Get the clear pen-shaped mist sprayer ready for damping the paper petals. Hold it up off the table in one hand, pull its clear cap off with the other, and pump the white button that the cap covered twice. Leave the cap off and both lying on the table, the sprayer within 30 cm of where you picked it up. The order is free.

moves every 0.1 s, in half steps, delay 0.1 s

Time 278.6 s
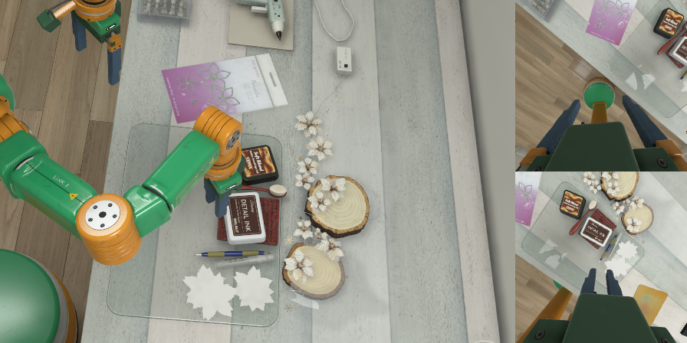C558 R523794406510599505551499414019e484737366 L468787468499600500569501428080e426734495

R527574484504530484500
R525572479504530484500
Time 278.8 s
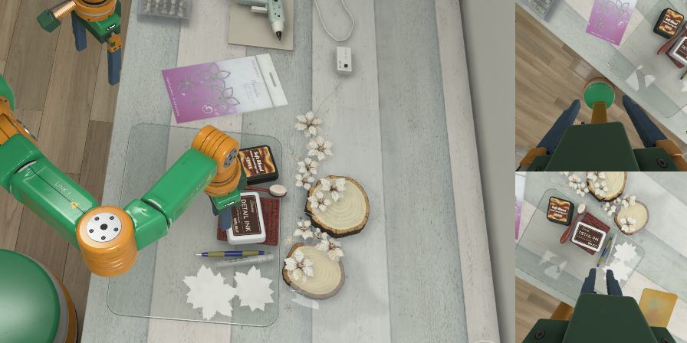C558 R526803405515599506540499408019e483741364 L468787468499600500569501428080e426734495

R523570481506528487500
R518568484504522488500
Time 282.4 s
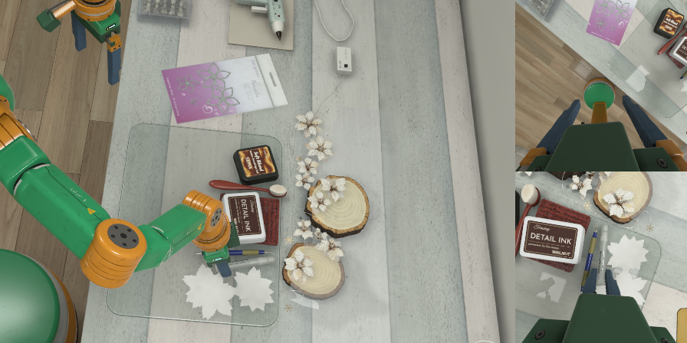C558 R531836400525597505521500402014e485752364 L468787468499600500569501428080e426734495

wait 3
R498490502
R498478502
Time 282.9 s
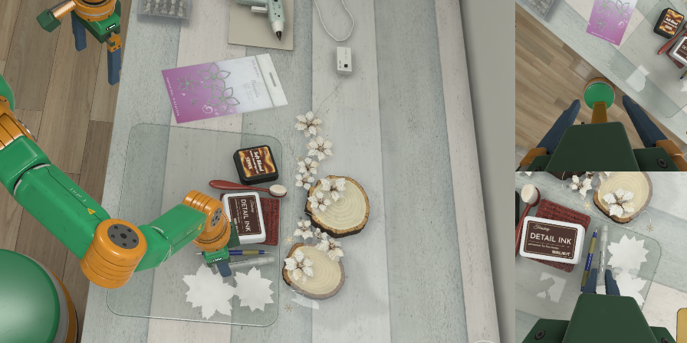C558 R531836400525597505521500402014e485752364 L468787468499600500569501428080e426734495

R494462501502498500500
R490450503504496501500 L496500499500500498460
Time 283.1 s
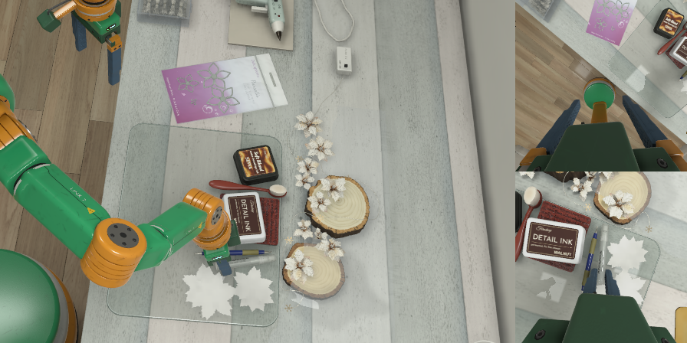C558 R531834400525597505521500402014e485751364 L468787468499600500569501428080e426734495

R478446509510494503500 L498500498499500496460
R465448517515490508500 L503502492497500493462
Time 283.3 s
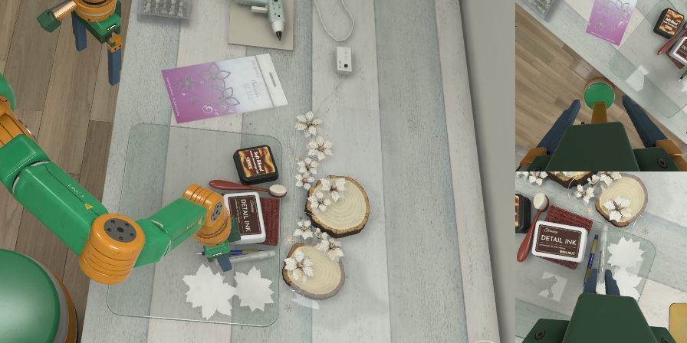C558 R530829400525597507523501403014e484746364 L468787468499600500569501428074e426734495

R450460525520484513500 L512508484494498489500
R441472530526480516500 L522512475490498482500
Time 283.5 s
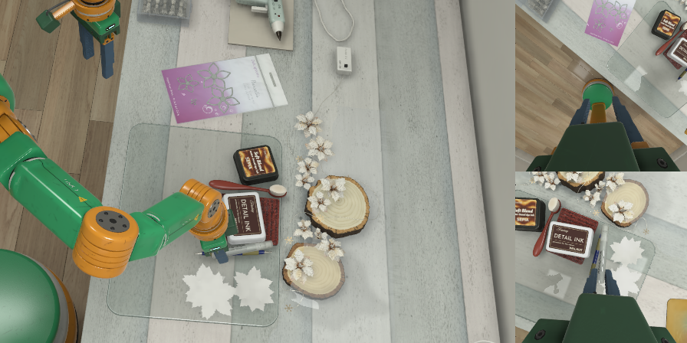C558 R527823402523597512526506404014e482739363 L469787467501600499569498428036e425734496

R437478533530480516500 L531516466486496474500
R435478533530480516500 L534518458484496469500
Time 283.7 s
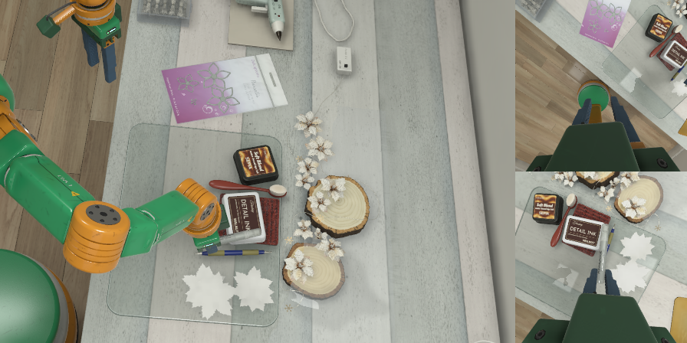C558 R521820405516596522532516407014e479735362 L471789465507600496569492428036e425735496

R433478533530480516500 L537518457482496467500
R431476532530478516500 L537516457482496467500
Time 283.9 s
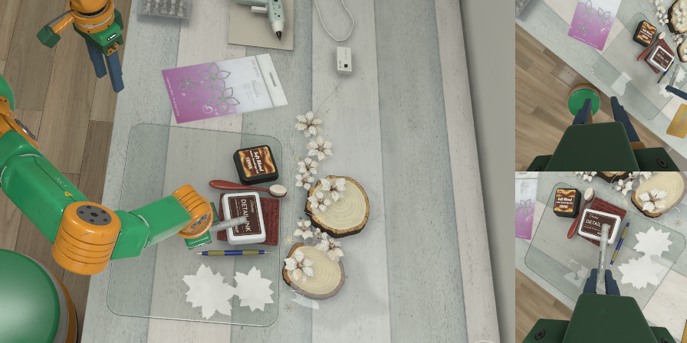C558 R515818408509594533537528411014e477733360 L475791460517598491569481430036e425737498

R430476534530478516500 L539516455481494467500
R430476534530478518500 L539516455481494465500
